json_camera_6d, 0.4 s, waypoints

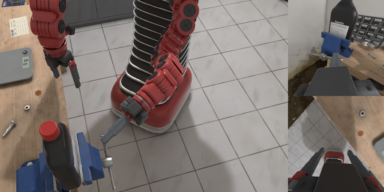R -264 -57 967, 0 59 80, -87 -39 29, 80. L -111 124 811, -70 67 -25, -71 -68 16, 0. Camera 1686, 0 -60 -80
{"right": {"position": [-0.264, -0.057, 0.967], "rotation": [-0.484, 0.705, -0.519, -0.875, -0.387, 0.291], "gripper": 0.080}, "left": {"position": [-0.111, 0.124, 0.811], "rotation": [0.066, -0.291, -0.954, -0.715, -0.681, 0.158], "gripper": 0.000}}

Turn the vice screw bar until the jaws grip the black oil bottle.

{"right": {"position": [-0.265, -0.058, 0.967], "rotation": [-0.485, 0.703, -0.521, -0.875, -0.388, 0.291], "gripper": 0.080}, "left": {"position": [-0.113, 0.197, 0.871], "rotation": [0.061, -0.280, -0.958, -0.708, -0.689, 0.156], "gripper": 0.000}}
